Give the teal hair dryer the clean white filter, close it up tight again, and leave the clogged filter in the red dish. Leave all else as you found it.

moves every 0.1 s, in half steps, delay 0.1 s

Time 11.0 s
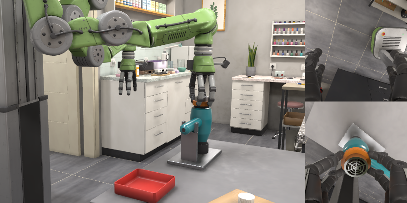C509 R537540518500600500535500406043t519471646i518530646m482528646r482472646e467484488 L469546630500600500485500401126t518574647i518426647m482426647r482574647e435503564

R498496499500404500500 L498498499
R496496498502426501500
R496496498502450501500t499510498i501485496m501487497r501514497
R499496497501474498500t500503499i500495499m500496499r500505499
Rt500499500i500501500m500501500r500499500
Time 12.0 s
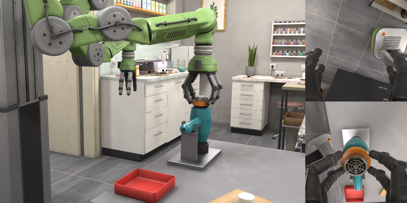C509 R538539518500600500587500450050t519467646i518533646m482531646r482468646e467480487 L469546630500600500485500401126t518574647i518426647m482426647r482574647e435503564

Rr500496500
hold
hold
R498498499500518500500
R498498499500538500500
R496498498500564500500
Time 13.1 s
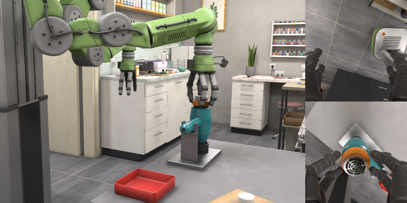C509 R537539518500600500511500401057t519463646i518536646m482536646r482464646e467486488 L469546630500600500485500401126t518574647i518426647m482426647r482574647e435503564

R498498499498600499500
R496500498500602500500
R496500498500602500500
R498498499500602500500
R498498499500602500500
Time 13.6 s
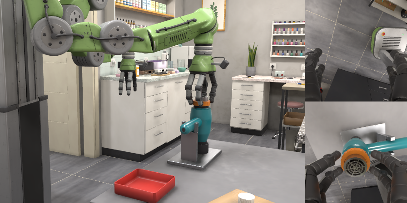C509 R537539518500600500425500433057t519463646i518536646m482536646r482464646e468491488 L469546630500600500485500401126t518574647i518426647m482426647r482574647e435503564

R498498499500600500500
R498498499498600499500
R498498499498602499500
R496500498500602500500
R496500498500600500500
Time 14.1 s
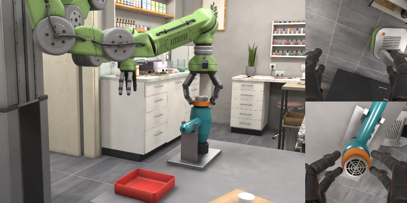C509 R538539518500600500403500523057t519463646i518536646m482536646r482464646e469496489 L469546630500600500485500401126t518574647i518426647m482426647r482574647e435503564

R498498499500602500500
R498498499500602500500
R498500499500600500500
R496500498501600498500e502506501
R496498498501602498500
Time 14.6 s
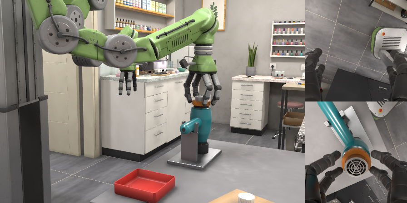C509 R538539518500600499462500593057t519463646i518536646m482536646r482464646e470500489 L469546630500600500485500401126t518574647i518426647m482426647r482574647e435503564

R496498498500602500500e504502502
R498500499500602500500e502496501 Le501508503
R498500499500602500500e500494500
R496498498502602501500
R496498498501600498500e503504499
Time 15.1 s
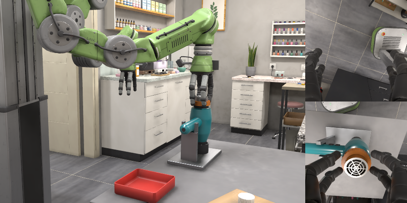C509 R538540519500600499546501589057t519463646i518536646m482536646r482464646e470500489 L469546630500600500485500401126t518574647i518426647m482426647r482574647e435504564

R498498499501600498500e500498500
R498498499500602500500
R497500496500602500500
R498500499500602500500
R498498499500600500500
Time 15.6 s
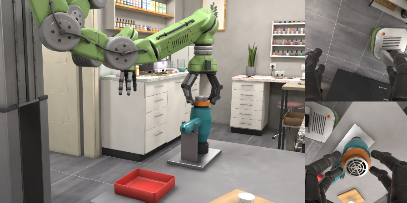C509 R537540518500600500600500504057t519463646i518536646m482536646r482464646e471502489 L469546630500600500485500401126t518574647i518426647m482426647r482574647e435503564

R498498499501594498500t499502500i500497500m500498500r500503500
R496498498501574498500t499505500i500495500m500495500r500505500
R496498498500550500500
R496498498500526500500t500505500i500495500m500496500r500505500
Rt500504500i500495500m500500501r500505500
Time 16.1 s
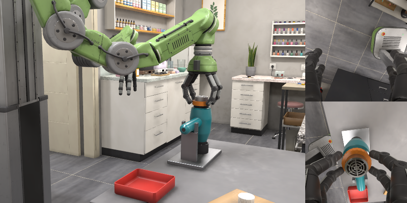C509 R538539519500600500580500440048t518468646i518532647m482532646r482468646e472504490 L469546630500600500485500401126t518574647i518426647m482426647r482574647e435503564

Rt500501500i500499500r500501500
R496498498500496500500t500504499i500492498m500491498r500507498
R497500496500482500500t500509498i500484496m500482496r500514497
R499500497500462500500t500513497i500479494m500478494r500520495
R498498499500436500500t500513497m500481495
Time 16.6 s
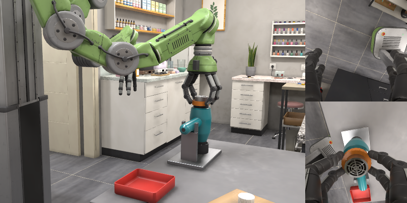C509 R538540519500600500582500443043t518470646i518529646m482530646r482470646e471504490 L469546630500600500485500401126t518574647i518426647m482426647r482574647e435503564

R496498498500414500500r500519495 L499498497t500497500i500503500m500503500r500497500
R496498498500402500500 L513496493500506500500t500492500i500509500m500509500r500491500
R496498498500398500500 L529494488500514500500t500488500i500512500m500512500r500488500
R498498499500398500500 L552492477500522500500t500490500i500511500m500511500r500489500e507508513
R498498499500400500500 L570490468500530500500t500492500i500511500m500511500r500489500
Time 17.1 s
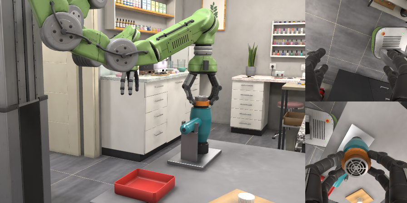C509 R537539519500600500598500518041t519471646i518529646m482529646r482471646e471502489 L473546629500600500480500402115t518566647i518435647m482435647r482565647e436503565

R498498499500398500500 L581488464501534498500t500494500i500511500m500511500r500489500
R496498498500398500500 L583488464499536497500t500495500i500511500m500511500r500489500
R496498498500400500500 L583488464498536499500t500494500i500511500m500511500r500489500
R496498498502400501500 L581488463498536499500t500493500i500511500m500511500r500489500
R498498499502398501500 L579486459499536497500t500492500i500511500m500511500r500489500
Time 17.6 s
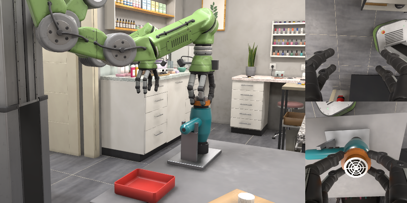C509 R537539519500600500533501594041t519471646i518529646m482529646r482471646e469497489 L497543620499600500448499414084t518553647i518453647m482453647r482547647e443503571

R498498499500398500500 L577484454499534497500t500491500i500512500m500512500r500488500
R496498498501398498500 L575482448499534497500t500491500i500512500m500512500r500488500
R496498498501398498500 L573480445499536497500t500491500i500505500m500505500r500495500
R496496498500400500500 L569478438499536497500t500490500i500506500m500506500r500494500
R498496499500400500500 L568476431499536497500t500488500
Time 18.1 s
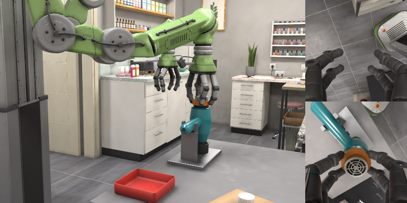C509 R538539519500600500442500581041t519471646i518528646m482529646r482471646e468493488 L518539606499600500423499436055t518539647i518468647m482468647r482532647e454499574

R498496499500398500500 L565474425499536497500t500498499i500506499m500506499r500494499
R496494498500398500500 L562472421501536498500t500494498i500513497m500513497r500488497
R496494498500398500500 L560472421501536498500t500498500i500502500m500502500r500498500
R496494498500398500500 L560472421498534499500t500492499i500506499m500506499r500494499
R496492498500398500500 L557474421498534499500t500499501i500494501m500494501r500506501
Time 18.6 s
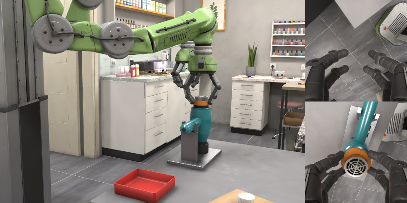C509 R538539519500600500400500509041t519471646i518529646m482529646r482471646e468490488 L534533588499600501407500462036t518530646i518478645m482478645r482523645e463495572

R498492499500398500500 L555474427498534499500
R498492499502398501500 L541478440499526497500i500494501m500494501
R496494498500400500500 L526484462499516497500
R496494498500400500500 L510492480499508497500
R496494500500398500500
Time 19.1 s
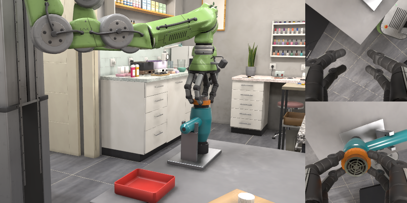C509 R538539519500600500443500418041t519471646i518529646m482529646r482471646e467484488 L548528571499600501401499488040t518528647i518472647m482472647r482528646e475489567

R496492498500398500500e504494500 L496498500498500499500
R496494498500398500500e503498499
R498496499500398500500e504500500
R499494497500398500500
R497494496500400500500e503496499
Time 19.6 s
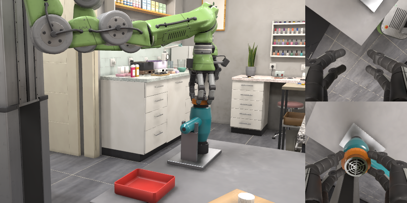C509 R538539519500600500535500406041t519471646i518529646m482529646r482471646e467483488 L548528571500600500401500488041t518528647i518472647m482472647r482528646e475490567

R496494498500406500500
R496496498500426500500
R498494499500450500500
R496494498500474500500i501482495m501482494r501519494
R496490498
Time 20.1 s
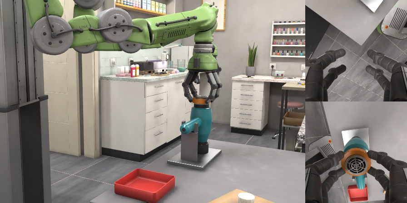C509 R538538519500600500586500449041t519471646i518529646m482529646r482471646e467481488 L548527571500600500401500488041t518528647i518472647m482472647r482528646e475490567

R496492498
Ri501482495m501483495r501518495
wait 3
Ri501482495m501483496r501518495
L495496497
hold
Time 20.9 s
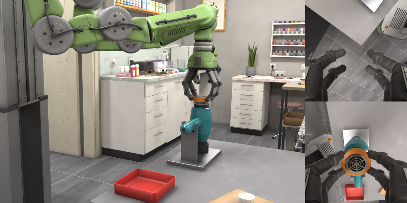C509 R538536519500600500587500450041t519472646i518528646m482529646r482472646e467481488 L548527571500600500401500488041t518528647i518472647m482472647r482528646e475490567

Ri501482495m501483495r501518495
Ri501482495m501483495r501518495
Ri501482495m501483495r501518495
R497496496i501482495m501483495r501518495
R497484496i501482495m501483495r501518495
R496470498t499512496i501482495m501483495r501518495
R497458496500502500500i502482495m502483495r501518495
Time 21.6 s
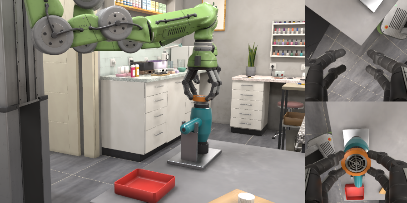C509 R538534519500600500587500450041t519472646i518528646m482529646r482472646e467479488 L548527571500600500401500488041t518528647i518472647m482472647r482528646e475490567

R500456487500504500500i502482495m502483495r502518495
R512470454500512500500i502482495m502483496r502518495
R522490421500520500500i502482495m502483496r502518495 L496498494
R525506405500524500500i502482495m502483495r502518495e512496463 L495498479
R525518401500524500500i502482495m502482495r502518495e514508462 L490498462
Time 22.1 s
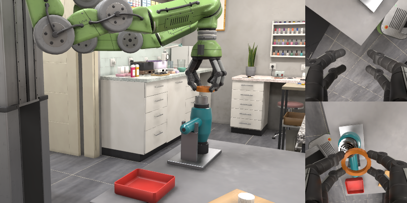C509 R540527510500600500582500443041t519472646i518529646m482529646r482472646e468475484 L548527571500600500401500488041t518528647i518472647m482472647r482528646e475490567

R524534407500524500500i502482495m502482495r502518495e517534466 L484498434e486488479
R521550414500524500500i502482495m502482495r502518495e518542469 L478498411e483486471
R519560422500524500500i502482495m502482495r502518495 L476498401
R517570430498524499500i502482495m502482495r502518495 L475500398
R517576435499524497500i502482495m502482495r502518495 L476498396
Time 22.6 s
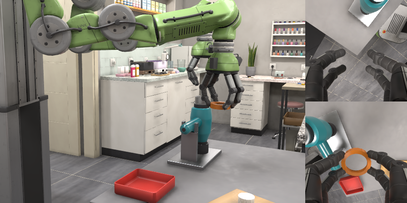C509 R548540484499600500565501424041t519472646i518529646m482529646r482472646e472483473 L543527549500600500401500488041t518528647i518472647m482472647r482528646e471489559

R517580439499522497500i502482495m502482495r502518495 L478498397
R515582443499522497500i502482495m502482495r502518495 L479498400
R514582445499524497500i502482495m502482495r502518495 L478498406
R509586455499524497500i502482495m502482495r502518495 L481498426
R506584470499522497500i502482495m502482495r502518495 L488498452
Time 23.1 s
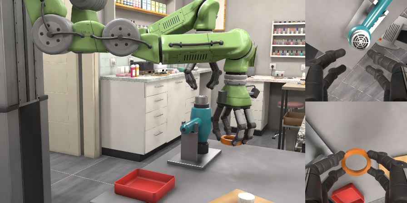C509 R552560469499600500548501413041t519472646i518529646m482529646r482472646e476491468 L539527524500600501401500488041t518528647i518472647m482472647r482528646e471490551

R503566486499518497500i502482495m502482495r502518495 L493500479
R501544498499512497500i502482495m502482495r502518495
R498522504i502482495m502482495r502518495
Ri502482495m502482495r502518495
Ri502482495m502482495r502518495
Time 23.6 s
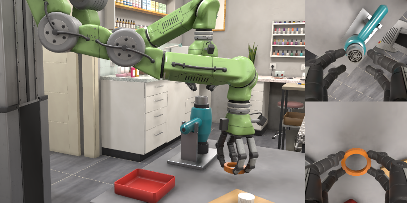C509 R554576465499600500536500407041t519472646i518529646m482529646r482472646e478497467 L537527518500600500401500488041t518528647i518472647m482472647r482528646e471491549

Ri502482495m502482495r502518495 L497498501
Ri502482495m502482495r502518495
Ri502482495m502482495r502518495
R498498504i502482495m502482495r502518495
Ri502482495m502482495r502518495 L498498504
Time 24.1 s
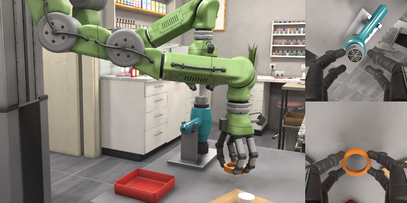C509 R554576465500600500536500407041t519472646i518529646m482529646r482472646e478497467 L537527518500600500401500488041t518528647i518472647m482472647r482528646e471491549

Ri502482495m502482495r502518495
Ri502482495m502482495r502518495
Ri502482495m502482495r502518495 L497500501
Ri502482495m502482495r502518495
R497506501i502482495m502482495r502518495 L498504499
R499520502i502482495m502482495r502518495 L499514502
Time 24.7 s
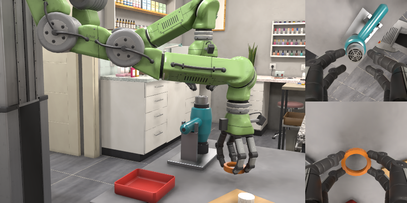C509 R554576465500600500536500407041t519472646i518529646m482529646r482472646e478497467 L537527518500600500401500488041t518528647i518472647m482472647r482528646e471491549

R499532502t500506499i501491498m501491498r501509498 L499526502
R499536502t500499500i500499500m500499500r500501500e507502499 L499534502e499522502
R499526502i500501500m500501500r500499500e507498499 L499534502t500495500i500506500m500506500r500495500e499520502
Rt500499500i500501500m500502500r500499500e507502499 L499530502i500510500m500510500r500490500e500510500
Rt500499500i500502500m500502500r500499500 L497520501t500495500i500505500m500505500
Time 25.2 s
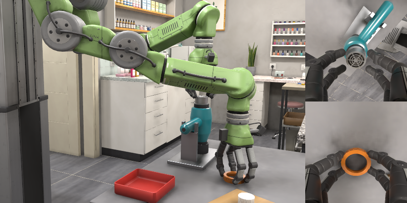C509 R554584465500600500536500407044t519470646i518530646m482530646r482470646e480498467 L538536518499600500401499488035t518526647i518474647m482474647r482526646e471496549

Rt500498500i500503500m500502500r500498500 Lt500495500i500505500m500505500r500496500
R497498501t500495500i500505500m500505500r500495500 L497500501t500495500i500501500m500503500r500501500
Rt499495500i500505500r500495500 Lt500497498i500507498m500507498r500495498
R499488502i500503500 Lt500493497i500514495m500513495r500486495
R498472499 Lt500492497i500515495m500514495r500485495
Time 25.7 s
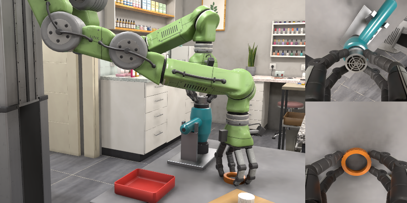C509 R554584466500600500536500407053t519466646i518535646m482535646r482466646e480498467 L538537518500600500401500488026t518521647i518479647m482480647r482521646e470496549

R497446501t500506500i500494500m500494500r500506500 L497490501i500513496m500512496e504502500
R495418502t500511501i500489501m500489501r500511501e498486499 L497474501i500512496m500510497e506492496
R492402512t500503500i500494500m500494500r500506500 L498460504
R483402529t501500500i500499500m500499500r500501500 L497452510
R478402545t500503500i500497500m500497500r500503500 L503458535
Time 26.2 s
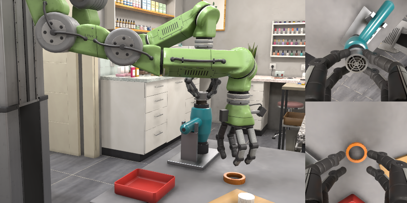C509 R553565467501600500536499407041t518471647i518528647m482528646r482472647e475494468 L538531519500600500401500488022t519519646i518481646m482483646r482519646e471492549

R474404552t500507499i500492499m500493499r500507499 L512478573
R473408558t500501500i500498500m500498500r500502500 L519494601
R470412563501500503500t500502500i500497500m500497500r500503500 L519500608
R468418569t500500501i500501501m500501501r500499501 L519498608t500493498i500514495m500511496r500484495
R463426573i500501500 L519498606t499492497i500515494m500512495r500483494
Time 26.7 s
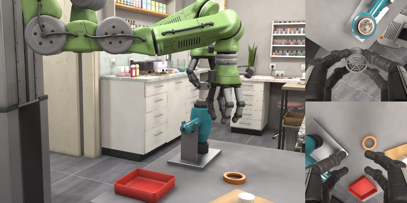C509 R546540482501600500536500407033t518475646i518524646m482524646r482476646e469487474 L542527541500600499401500488021t519518646i518481646m482484646r482519646e471490559

R460438580r500499500 L519498604t499491496i500518493m500514494r500481493
R456452588e495486518 L518498603m500515494e512488533
R453470593 L513498589
R453486597 L511498564r500482493
R459498582 L506498537
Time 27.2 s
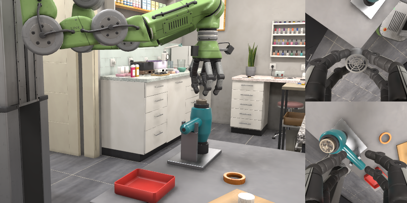C509 R535527505501600500536500407034t518475647i518525646m482525647r482475647e463484483 L547527568499600499401499488021t519519645i518482646m482483646r482519646e474488567

R470504554
R484506528 L498498499
hold
R496500498
hold
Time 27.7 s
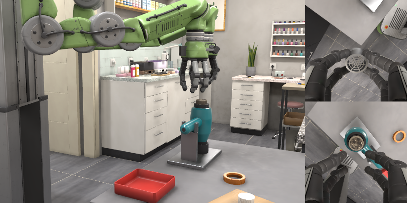C509 R530528516500600500536500407034t518475647i518525646m482525647r482475647e462485486 L548527571500600500401500488021t519519645i518482646m482483646r482519646e474488567

hold
hold
L496498498
L496498496
hold
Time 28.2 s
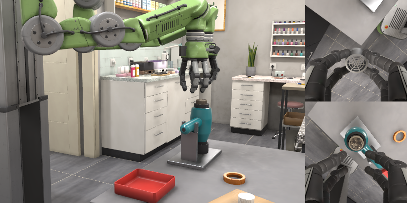C509 R530528516500600500536500407034t518475647i518525646m482525647r482475647e462485486 L548527571500600500401500488021t519519645i518482646m482483646r482519646e474488567

hold
hold
R504508500
R515518505
R529530510
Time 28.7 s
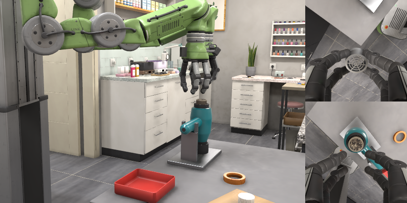C509 R532531516500600500536500407034t518475647i518525646m482525647r482475647e463485486 L548527571500600500401500488021t519519645i518482646m482483646r482519646e474488567

R535538511t500504500i500498500m500496500r500503500
R525536508t500506500i500492500m500491500r500508500
R508528502t500506500i500489500m500494500r500510500
R498514499t500506500i500495500m500494500r500505500
Rt500505500i500495500m500495500r500505500
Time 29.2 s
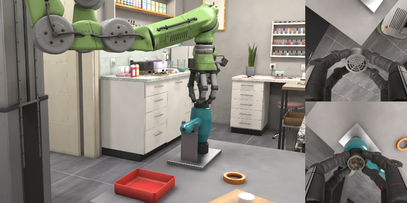C509 R538539518500600500536500407019t518482647i518517647m482518647r482483647e468489488 L548527571500600500401500488021t519519645i518482646m482483646r482519646e474488567

Rt500504498i500495498m500493498r500506498
Rt500506497i500492497m500491496r500509497
Rt500506497i500492496m500491496r500508496
R499498497t500506498i500492497m500491497r500509497
R497484496t500507497i500491496m500490496r500510496
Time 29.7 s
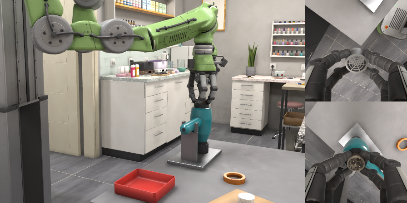C509 R538539518500600500536500407014t519484646i518515645m482515646r482485646e468489488 L548527571500600500401500488021t519519645i518482646m482483646r482519646e474488567

R494470495i500490496m500489495r500511495
R484468478500504500500t500507497m500488495
R471474459500510500500m500489496r500511496
R456484436500514500500t499507498i500489496m500489496r500512496
R445494418500518500500t499508497i500487495m500487495r500514495
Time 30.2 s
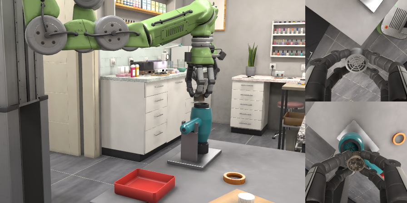C509 R532532510501600500530500405013t519486645i518514645m482514645r482485645e461488483 L548527571500600500401500488021t519519645i518482646m482483646r482519646e474488567

R441502412499520502500t499510496i500485494m500485494r500516493
R441506412499520502500i500484494m500484494r500517493e442524460
R441510412499518502500 L498498499i501517493m501515494r501481492
R440514414498518504500t499510496i500485494
R442516415498520504500
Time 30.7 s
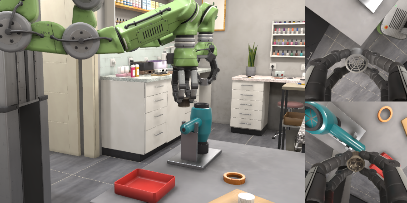C509 R517534487501600501513501401012t519486646i518514645m482513646r482486645e444493472 L548527571500600500401500488021t519519645i518482646m482483646r482518646e474488567

R442518415499520502500
R442520415499520502500
R444526416497520501500
R446544424497520501500
R452562431498520504500
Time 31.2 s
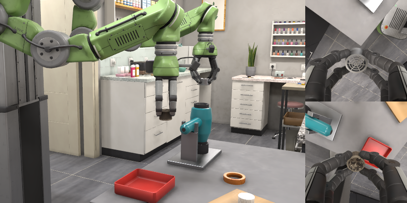C509 R504540467501600501496501400012t519486646i518514645m482513646r482486645e431498468 L548527571500600500401500488021t519519645i518482646m482483646r482518646e474488567

R460574442499520502500
R465582449497520501500t499509496i500487494m500486494r500515494
R466584452497518501500t499510496i500485494m500484493r500517493
R468578457500518500500 Li501518493m501516494r501481492
R479560471500514500500 Lt499490497i501518493m501516494r501481492
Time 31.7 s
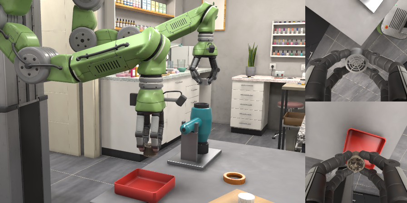C509 R493563451500600501476501403012t519486646i518514645m482513646r482486645e419510468 L548527571500600500401500488021t519519645i518482646m482483646r482518646e475488567

R489540486498508499500 Li501518493m501516494r501481492
R494520495498504499500 Li501517493m501516494r501481492
Rt500508497i500488495m500487495r500514494 Li501517493m501516494r501481492
Rt500506498i500491496m500490496r500511496 Li501517493m501516494r501481492
Li501518493m501516494r501481492
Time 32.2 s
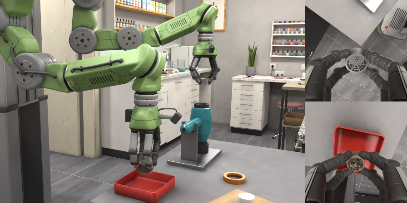C509 R492569449500600500472500404012t519486646i518514645m482513646r482486645e418513469 L548527571500600500401500488021t519519646i518482646m482483646r482518646e475488567

R500500500 Li501518493m501516494r501481492
R500510500 Li501517493m501516494r501481492
R499524502 Li501517493m501516494r501481492
R499534502 Li501517493m501516494r501481492
R500540500t499505498i500493497m500493497r500509496 Li501517493m501516494r501481492
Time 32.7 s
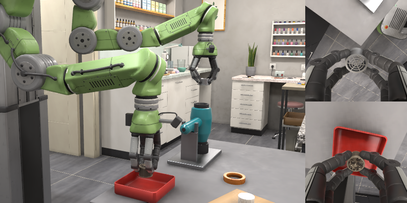C509 R492573449500600500473500404012t519485646i518514645m482514646r482486646e418514469 L548527571500600500401500488021t519519646i518482646m482483646r482518646e474488567

R499538502t500502499i500497499m500497499r500503499 Li501517493m501516494r501481492
R499528502t500499500i500501500m500501500r500499500 Li501517493m501515494r501481492
R499514502t500499500i500501500m500501500r500499500 Li501517493m501515494r501481492
Rt500498500i500502500m500502500r500498500 Li502517493m502516494r501481492
R498500499t500497500i500502500m500502500r500498500 Li502517493m502516494r501481492
